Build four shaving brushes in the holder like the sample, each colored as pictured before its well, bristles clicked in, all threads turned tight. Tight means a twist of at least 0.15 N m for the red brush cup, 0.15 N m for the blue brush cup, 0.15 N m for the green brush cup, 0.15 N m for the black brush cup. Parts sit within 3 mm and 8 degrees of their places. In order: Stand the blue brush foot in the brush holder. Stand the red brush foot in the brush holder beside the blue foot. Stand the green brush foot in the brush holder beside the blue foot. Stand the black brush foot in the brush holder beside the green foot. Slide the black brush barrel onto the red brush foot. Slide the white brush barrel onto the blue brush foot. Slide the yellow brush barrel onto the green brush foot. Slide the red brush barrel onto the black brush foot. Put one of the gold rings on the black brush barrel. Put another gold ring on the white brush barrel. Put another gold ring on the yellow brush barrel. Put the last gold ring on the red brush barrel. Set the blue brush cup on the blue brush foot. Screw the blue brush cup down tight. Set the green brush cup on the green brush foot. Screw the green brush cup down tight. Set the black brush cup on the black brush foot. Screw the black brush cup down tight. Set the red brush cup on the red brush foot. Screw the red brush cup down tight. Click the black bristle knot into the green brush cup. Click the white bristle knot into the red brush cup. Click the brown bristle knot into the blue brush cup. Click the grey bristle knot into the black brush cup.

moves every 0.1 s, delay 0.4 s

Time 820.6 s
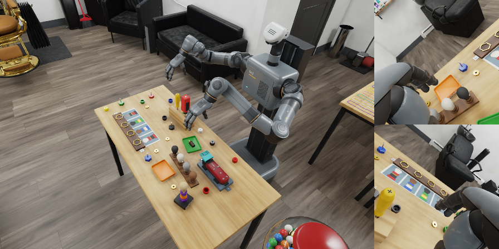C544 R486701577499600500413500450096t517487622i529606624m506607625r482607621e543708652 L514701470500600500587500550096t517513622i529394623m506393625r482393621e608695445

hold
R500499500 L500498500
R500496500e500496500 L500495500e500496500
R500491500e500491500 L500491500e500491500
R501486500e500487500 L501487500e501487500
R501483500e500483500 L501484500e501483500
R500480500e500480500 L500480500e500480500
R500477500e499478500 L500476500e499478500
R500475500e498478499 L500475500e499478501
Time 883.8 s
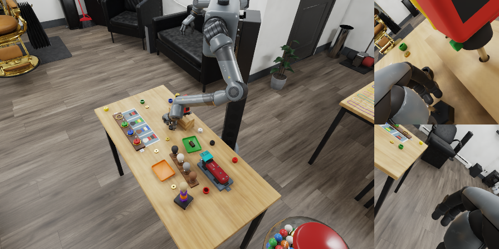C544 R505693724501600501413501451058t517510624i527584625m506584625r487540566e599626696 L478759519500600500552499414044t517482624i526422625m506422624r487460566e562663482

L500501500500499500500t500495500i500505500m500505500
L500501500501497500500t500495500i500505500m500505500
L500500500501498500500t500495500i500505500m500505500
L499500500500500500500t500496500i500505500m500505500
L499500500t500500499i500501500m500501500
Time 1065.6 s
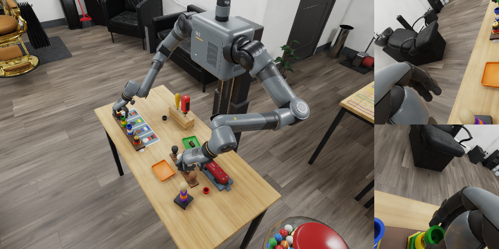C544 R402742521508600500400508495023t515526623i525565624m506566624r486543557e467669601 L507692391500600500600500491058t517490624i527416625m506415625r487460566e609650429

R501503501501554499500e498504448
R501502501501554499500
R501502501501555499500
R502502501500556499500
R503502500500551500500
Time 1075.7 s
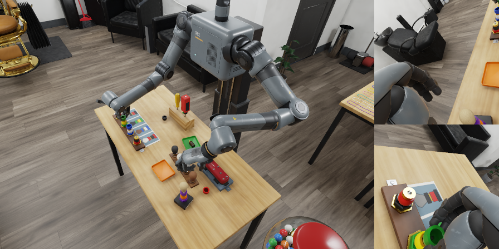C544 R403742522496599490535511593029t517523624i525569625m506569624r486543557e470677550 L507692391500600500600500491058t517490624i527416625m506415625r487460566e609650429

R500501499500443501500t500501501m500498501r500499505
R499501499500443501500t500502500e501497554
R499500498499443500500m500498500r500500502
R500500498499442500500
R500500499499443500500r500500501e490478549
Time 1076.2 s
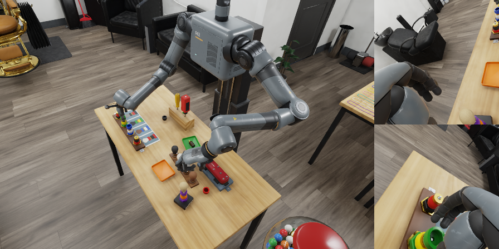C544 R402742522505599491453511587045t517516623i526577625m506579624r487540563e474681567 L507692391500600500600500491058t517490624i527416625m506415625r487460566e608650429

R500499499499443500500
R500499499498442500500
R500499498498443500500
R499498499498444500500e463456519
R499498499499447500500
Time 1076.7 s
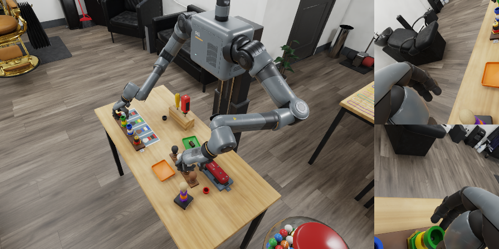C544 R402742521510599501401510499042t517518623i526576625m506576625r487540566e472675594 L507692391500600500600500491058t517490624i527416625m506415625r487460566e608650429

R498498500499453500500
R497498501499460500500
R497498501499464500500
R498498500499464499500
R499497499499463499500
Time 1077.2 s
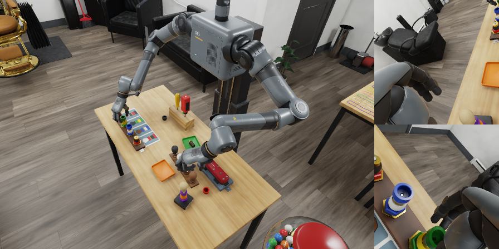C544 R403743521505599509443511419042t517518623i526576625m506576625r487540567e456655607 L507692391500600500600500491058t517490624i527416625m506415625r487460566e608650429

R500497498499458500500
R499498498500452500500
R500498499500448499500
R500498499500445499500e489506458
R500498499500443500500
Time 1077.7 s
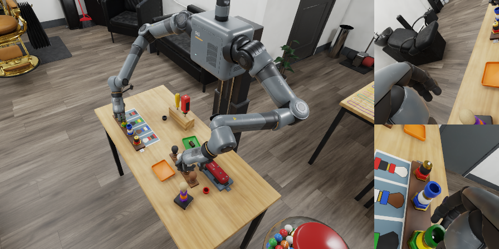C544 R403743522497599510519511403042t517518623i526576625m506576625r487540567e443643599 L507692391500600500600500491058t517490624i527416625m506415625r487460566e609650429

R499497499500444500500
R499497499500462499500
R499498499501484500500
R499499500501497500500
hold
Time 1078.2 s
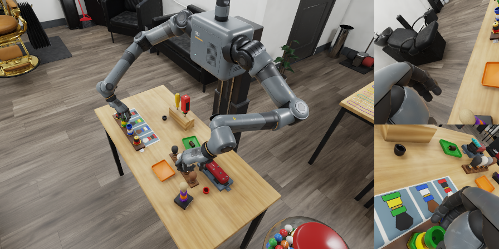C544 R403743522490599504589511455042t517518623i526576625m506576625r487540567e439647581 L507692391500600500600500491058t517490624i527416625m506415625r487460566e609650429

hold
R500500499500501500500t500501500i500499500m500498500
R500500499500502500500t500504500i500495500m500495500
R500500500500502500500m500495500
R500499501t500504500i500495500m500495500
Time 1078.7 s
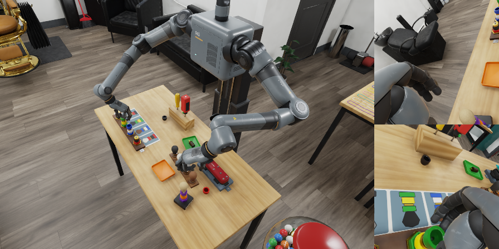C544 R403742522490599501599510488042t517518623i526576625m506576625r487540567e438648573 L507692391500600500600500491058t517490624i527416625m506415625r487460566e609650429

R500499501500501500500t500503500i500496500m500495500
R500500500t500503500i500496500m500495500
R500500499500501500500t500503500i500496500m500495500
Rt500499500i500496500m500500499
R500500500i500495500
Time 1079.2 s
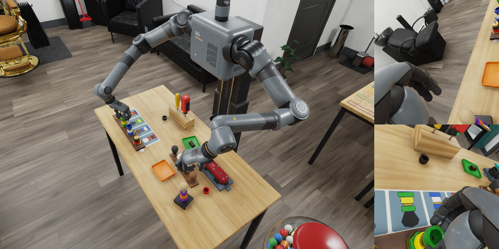C544 R403742522490599501598510486033t517521623i526571624m506571625r487540567e438648574 L507692391500600500600500491058t517490624i527416625m506415625r487460566e608650429

R500501500500504500500t500510498i500496499m500494498
R500502500500523500500t502530491i499488496m500485495r500500497e500497514
R500503499500542500500t503534488i499487495m500484494
R499502500500553500500t504534487i499485494m500483493r500500497
R498502499500557500500t505538485i499482494m500481492r500500497
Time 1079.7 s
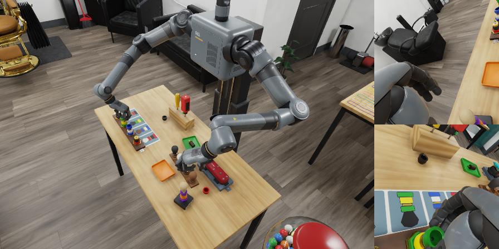C544 R403742522490599501598510484029t517521624i525566625m506568624r487540567e438648574 L507692391500600500600500491058t517490624i527416625m506415625r487460566e608650429

R498502500500555500500t506541481i498479492m500478490r500500497e509492538
R498502500500552500500t507547476i498476491m500476488r500500497
R498502500500546500500t507547475i498476490m500475488r500500497
R499502500499541500500
R500502500499539500500r500501497e517510521
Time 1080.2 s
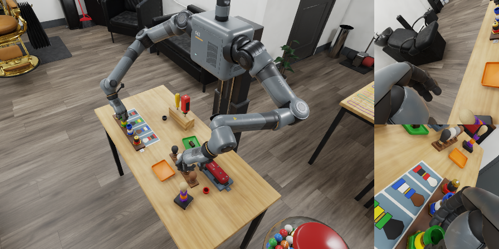C544 R403742521494599509553511416024t517525623i525566624m506566624r487540562e440647589 L507692391500600500600500491058t517490624i527416625m506415625r487460566e608650429

R500502500499538499500
R500502500500539499500e530532514
R500502500501545500500m500475487r500501499
R499502500501551500500
R498502501500554501500
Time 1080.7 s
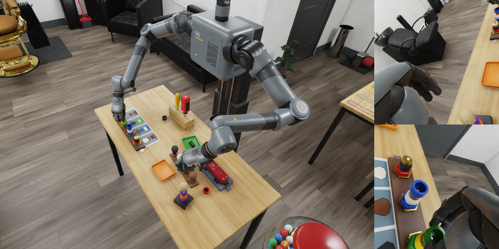C544 R403742521503599510476511403023t517526623i525566624m506566624r487541558e446644602 L507692391500600500600500491058t517490624i527416625m506415625r487460566e608650429

R498502502501557501500e534542479
R499502502501559500500
R499502502501559500500
R500502502501558500500e514524454
R501502502501558500500
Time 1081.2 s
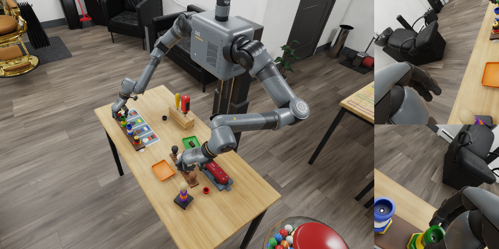C544 R402742521510599504410511458023t517526623i525566624m506566624r487542557e464664604 L507692391500600500600500491058t517490624i527416625m506415625r487460566e608650429

R501502502501558499500
R501502501501559499500e499507444
R502502501501560499500
R502502501501559499500
R502502500501558499500
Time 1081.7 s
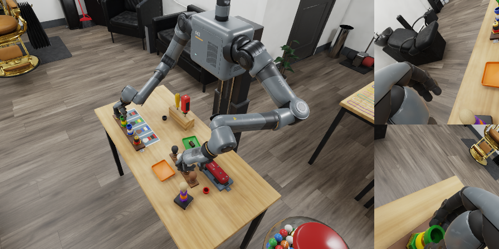C544 R402742522508599493415511551023t517526623i525566624m506566624r487542557e474680584 L507692391500600500600500491058t517490624i527416625m506415625r487460566e608650429

R503502499501555499500
R503502499500537499500
hold
hold
R500502500500500500500
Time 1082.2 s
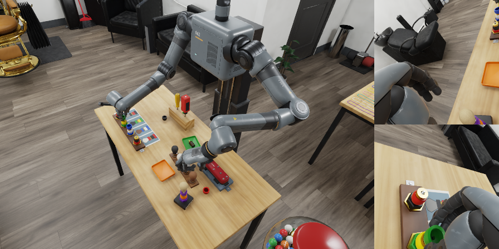C544 R402742522498599489517511598023t517526623i525566624m506566624r487542557e472679556 L507692391500600500600500491058t517490624i527416625m506415625r487460566e609650429

R500502499
hold
Rt506539483i498480493m500479491r500501500
R500500499500499500500t502516496i499492498m500491497
R500499500500498500500t500499500i500501500m500500501r500499500
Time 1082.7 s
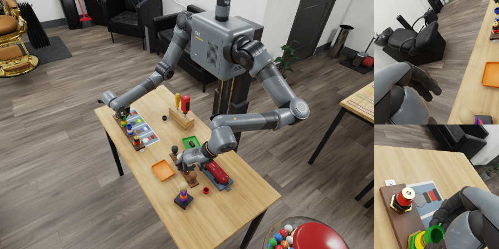C544 R403742522496599490538511592023t517526623i525566624m506566624r487542557e470676549 L507692391500600500600500491058t517490624i527416625m506415625r487460566e609650429

R500499500499498500500i500501500m500501500r500499500
Rt500499500i500502500m500502500
R500500500500499500500t500499499i500502500m500502499
R500500500500497500500t500496500i500505500m500505500r500500501e499501505
R499500500500480500500t500492500i501509500m500510500r500499505e503506516
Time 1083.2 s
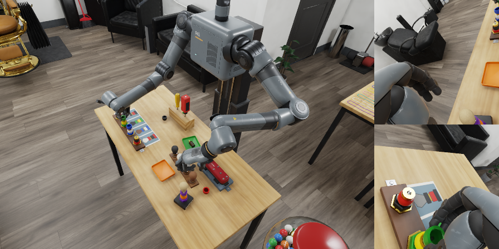C544 R403742522496599490536510593027t517523623i525567624m506567625r487542557e470677549 L507692391500600500600500491058t517490624i527416625m506415625r487460566e609650429

R499500500500459500500t500494500i501507500m500507500r500498506
R499500500500447500500t500498500i500503500m500503500r500498506
R499500500500443501500r500500505
R499500499499442501500e505503553
R500500499499443500500r500501503
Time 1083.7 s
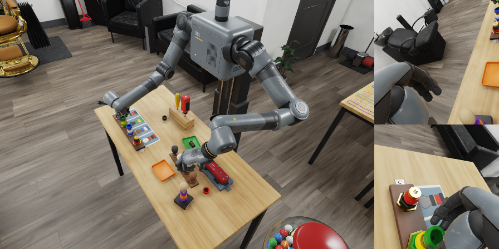C544 R402742522498599489516511598041t517518623i526575624m506575624r487541560e471678552 L507692391500600500600500491058t517490624i527416625m506415625r487460566e609650429

R499500499499443500500
R499500498499443500500r500500501e494486552
R500499498499442500500
R500500499499442500500
R500499499499443500500e479468539
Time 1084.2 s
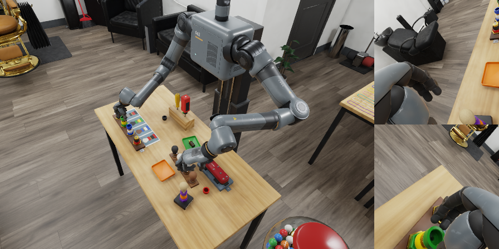C544 R402742521508599493422511562042t517517623i526576624m506576624r487541566e474681577 L507692391500600500600500491058t517490624i527416625m506415625r487460566e608650429

R499499499498444500500
R499498499498444500500
R499499499498445500500
R498498500498451500500
R497497501499459500500
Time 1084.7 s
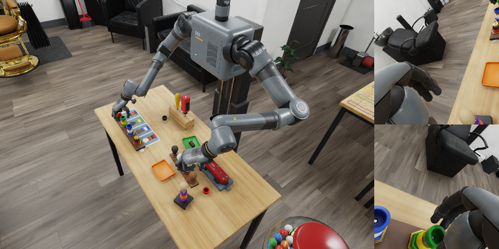C544 R403742521510599505409511461042t517517623i526576624m506576624r487541567e468670601 L507692391500600500600500491058t517490624i527416625m506415625r487460566e608650429

R497497501499463500500
R497498500499464500500e477480481
R498498500500463500500
R499497498500458500500
R500497498499453499500
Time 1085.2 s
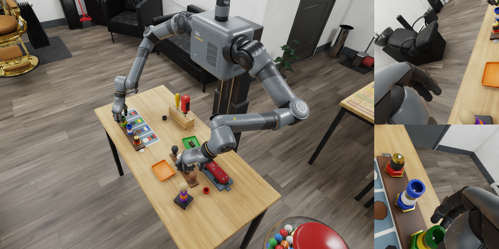C544 R403743521502599511476511404042t517517623i526576624m506576624r487541567e449648605 L507692391500600500600500491058t517490624i527416625m506415625r487460566e609650429

R500498498499448499500
R500498499500445499500e489506458
R500497499500443500500
R499497499500444500500
R499498499500459499500
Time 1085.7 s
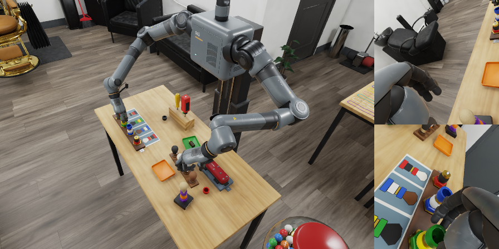C544 R403743522494599509552511415042t517517623i526576624m506576624r487541567e442645594 L507692391500600500600500491058t517490624i527416625m506415625r487460566e609650429

R499497499501482499500
R499498500501496500500
hold
hold
hold
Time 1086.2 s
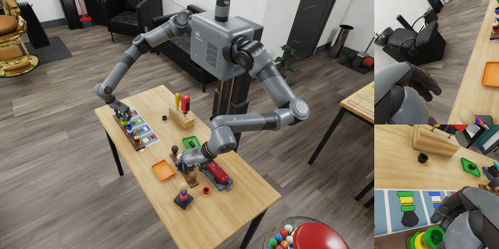C544 R403743522490599501599510486042t517517623i526576624m506576624r487541567e438648574 L507692391500600500600500491058t517490624i527416625m506415625r487460566e609650429

R500500499500501500500t500503500i500497500m500496500
R500500499500502500500t500504500i500496500m500495500
R500500500500502500500t500504500i500496500
Rt500504500i500496500m500495500
R500500501500501500500i500496500m500495500
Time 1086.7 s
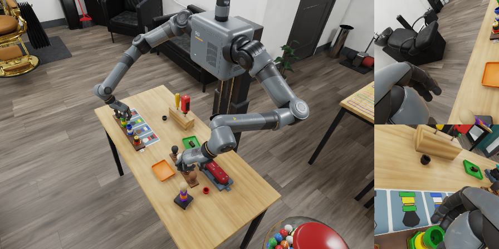C544 R403742522490599501599510487042t517517623i526576624m506576624r487541567e438648573 L507692391500600500600500491058t517490624i527416625m506415625r487460566e609650429

Rt500503500i500496500m500495500
R500499500500501500500t500503500i500496500m500498500
Rt500499500i500496500m500501500
R500500500i500498500
R501500499500504500500t502519496i499492498m500490497r500500499
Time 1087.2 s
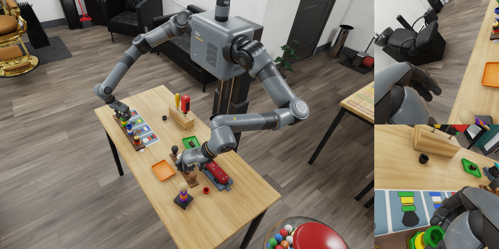C544 R403742522490599501598510485030t517522623i526569624m506568625r487541567e438648574 L507692391500600500600500491058t517490624i527416625m506415625r487460566e608650429

R500502499500522500500t504535488i499485495m500483493r500500497e502498514
R500503499500542500500t503527492i499487496m500487495
R499502500500553500500t502527491i499486496m500486495r500500497
R499502499500557500500t503531488i499484494m500484493r500500497e508494541
R498502499500555500500t504536485i499481493m500482492r500500497
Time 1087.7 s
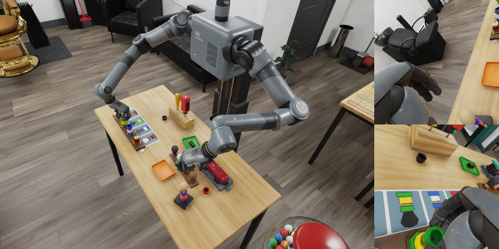C544 R403742521490599502597510478025t517525623i525566625m506567624r487541566e438648574 L507692391500600500600500491058t517490624i527416625m506415625r487460566e608650429

R498502500500552500500t506542480i498478491m500478490r500500497
R498502500500547500500t507546476i498476490m500476488r500500497
R499502500499542500500
R500503500499538500500r500501497e517511520
R500502500499538500500
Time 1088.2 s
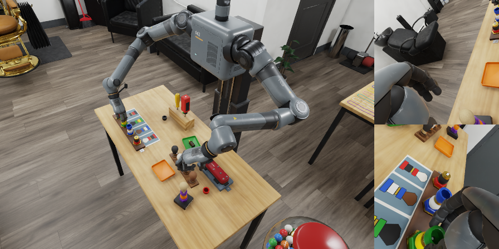C544 R403743521496599510537511408024t516526623i525565624m506567624r487541561e441645592 L507692391500600500600500491058t517490624i527416625m506415625r487460566e608650429

R500502500500539500500e530532514
R499502499500544500500r500501499
R498502500500550500500
R498502501501555500500
R498502502501557500500
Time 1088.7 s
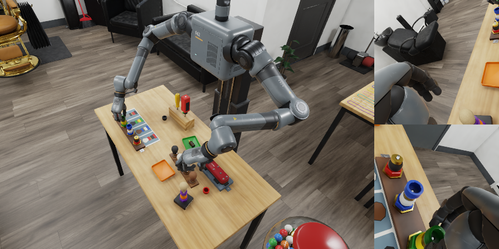C544 R403742521503599510469511405023t516527623i525565624m506567624r487541557e448647604 L507692391500600500600500491058t517490624i527416625m506415625r487460566e608650429

R499502502501559501500e528537469
R499502502501560501500
R499502502501559500500
R500502502501559499500e509519449
R501502502501559499500
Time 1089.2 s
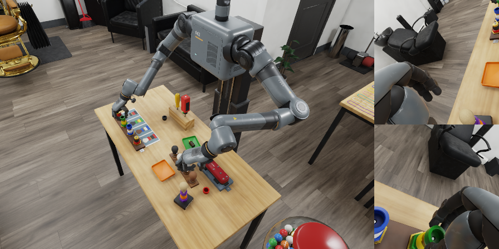C544 R402742521511599501403511478023t516527623i525565624m506567624r486542557e467669602 L507692391500600500600500491058t517490624i527416625m506415625r487460566e608650429

R501502502502559500500
R502502501502559499500
R502502501501559499500e491493448
R503502500501559499500
R503502500500556499500
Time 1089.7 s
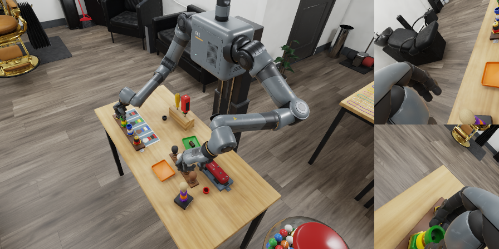C544 R402742522506599490436512576023t516527623i525565624m506567624r486542557e475681578 L507692391500600500600500491058t517490624i527416625m506415625r487460566e609650429

R503502499500536499500
R502502499501514499500
hold
hold
R501500500499499500500t506539483i498480493m500480491
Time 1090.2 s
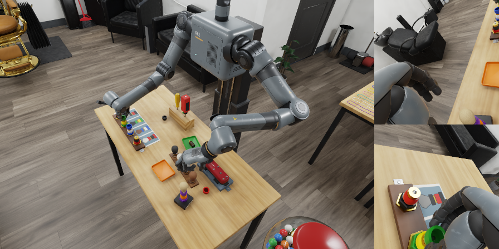C544 R403743522496599489533511594023t516527623i525565624m506567624r486542557e471678551 L507692391500600500600500491058t517490624i527416625m506415625r487460566e609650429

R500499500499498500500t502516496i499492498m500492497
R500499500500498500500t500499500i500501500m500500501
Rt500499500i500501500m500501500
R500500500500499500500t500499500i500502500m500502500
R500500500499495500500t500499499m500502499
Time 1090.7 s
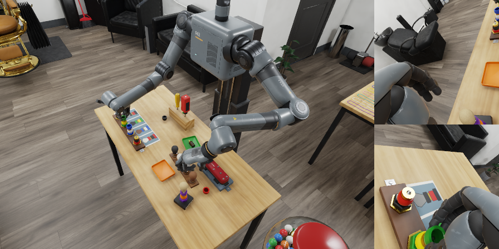C544 R403742522496599490538511592023t516526623i525566624m506567624r486542557e470676549 L507692391500600500600500491058t517490624i527416625m506415625r487460566e608650429

R499500500500477500500t500496500i500505500m500505500r500500501
R499500500500458501500t501491500i501510500m500510500r500499505e510512531
R499500500500447501500t501494500i501508500m500507500r500498506
R500500500500443500500t501497500i500503500m500502500r500498507
R499500499500442500500r500499505e505504552
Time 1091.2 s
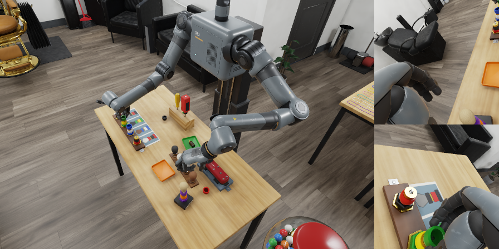C544 R403742522497599490534511593029t516523623i525568624m506570624r486542557e470677550 L507692391500600500600500491058t517490624i527416625m506415625r487460566e609650429

R499500499499443500500t500501500i500499500r500500504
R499500499499443500500
R500500498499442500500e494485553
R500499498499443500500
R500499499499444500500
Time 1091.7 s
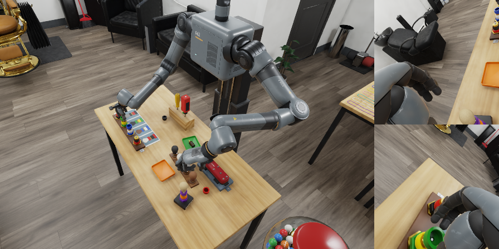C544 R402742522506600492436510576043t517516623i526576624m506576624r487540565e475682572 L507692391500600500600500491058t517490624i527416625m506415625r487460566e608650429

R499500499498443500500e479468538
R499499499498444500500
R499498499498445500500
R499499499498446500500
R497498500499452500500
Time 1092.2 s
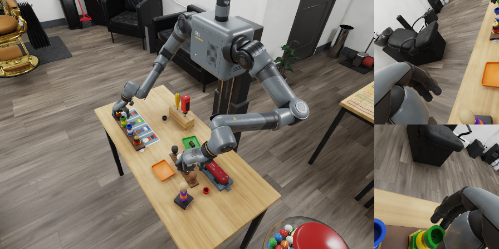C544 R403743521510599503403511479042t517517623i526576624m506576624r487540567e471673598 L507692391500600500600500491058t517490624i527416625m506415625r487460566e608650429

R496497501499460500500
R497497501499463500500
R498497500499464500500e477480481
R498498500500463500500
R499498499500458500500
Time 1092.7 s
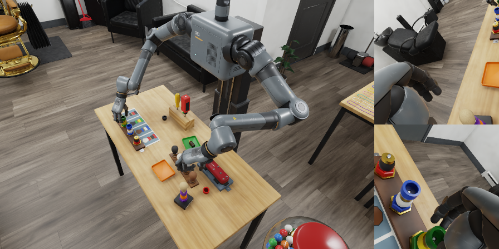C544 R403743521504599510457511410042t517517623i526576624m506576624r487540567e453652606 L507692391500600500600500491058t517490624i527416625m506415625r487460566e609650429

R499497498499453499500
R500497498499448499500
R500498499500444500500
R499498499500443500500e489503455
R499498500500444500500
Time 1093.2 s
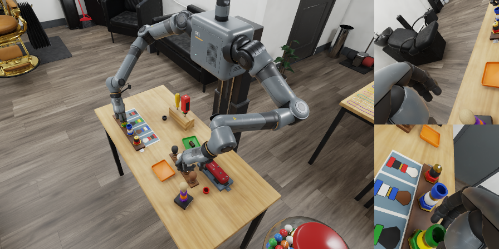C544 R403743522495599510536511407042t517517623i526576624m506576624r487540567e443644597 L507692391500600500600500491058t517490624i527416625m506415625r487460566e609650429

R499497499501462500500
R499497499501485499500
hold
R499499499500500500500
Rt500501500i500499500m500499500
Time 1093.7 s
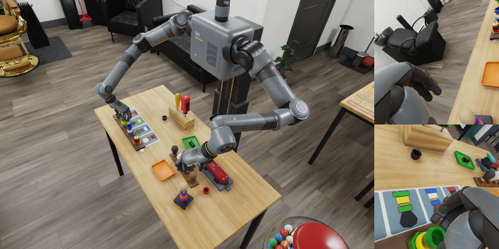C544 R403743522489599501597511480042t517517623i526576624m506576624r487540567e438648577 L507692391500600500600500491058t517490624i527416625m506415625r487460566e609650429

R500500499500501500500t500504500i500496500m500495500
R500500500500502500500i500496500
R500499500500502500500t500504500i500495500m500495500
R500499500t500503500i500496500m500495500
R500500500500501500500t500503500i500496500m500495500
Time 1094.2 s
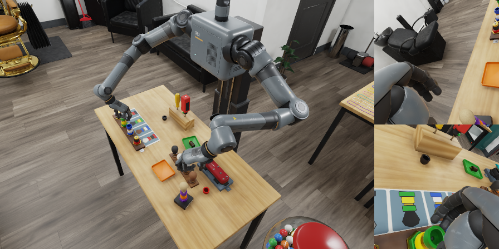C544 R403743522490599501599510487041t517518623i526575624m506575624r487540567e438648573 L507692391500600500600500491058t517490624i527416625m506415625r487460566e609650429

Rt500503500i500496500m500495500
R500500500500501500500t500499500i500496500m500501500
Ri500496500m500501500
R500500500500501500500t500506499i500498499m500497499
R500500500500502500500t502527493i499490497m500487496r500500498
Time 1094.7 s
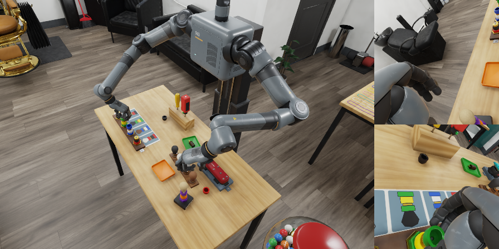C544 R403742522490599501598510484029t517522623i525569624m506568625r487540567e438648574 L507692391500600500600500491058t517490624i527416625m506415625r487460566e609650429

R500501500500518500500t504536488i499485495m500483493r500500497
R500502499500539500500t504533488i499484495m500483493
R499503499500552500500t505536485i498481493m500481491r500500497e506497536
R499502499500556500500t506540481i498479492m500479490r500500497
R499502500500555500500t506544478i498476491m500477489
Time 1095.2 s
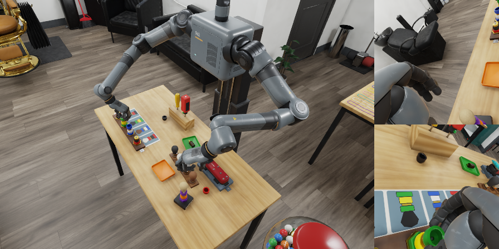C544 R403742522490599501598510482026t516524623i525566624m506567624r487540566e438648574 L507692391500600500600500491058t517490624i527416625m506415625r487460566e609650429

R499502500500552500500t507546476i498475490m500476488r500500497
R498502500500548500500
R499503500500543500500r500501497
R499503500500540499500e516508520
R500502500499537500500
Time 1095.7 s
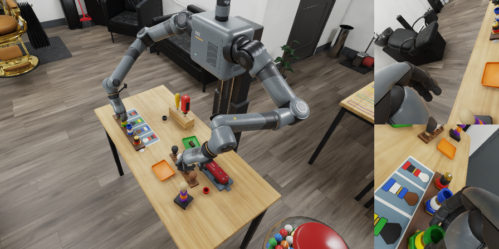C544 R403743521496599510539511409023t516526623i525566624m506566624r487540561e441646592 L507692391500600500600500491058t517490624i527416625m506415625r487460566e608650429

R500502500500538500500r500501498e529530515
R500503499500543500500
R499502500500550500500
R499502501501555500500
R498503501501557500500
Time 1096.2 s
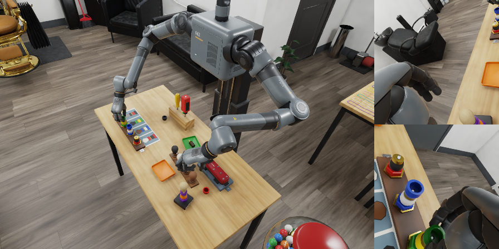C544 R403743521504599510464510407023t516527623i525566624m506566624r487541558e448647604 L507692391500600500600500491058t517490624i527416625m506415625r487460566e608650429

R498503502501559501500e528537468
R499502502502558500500
R500502502501558500500
R500502501501558500500
R501502501502559499500e504513446
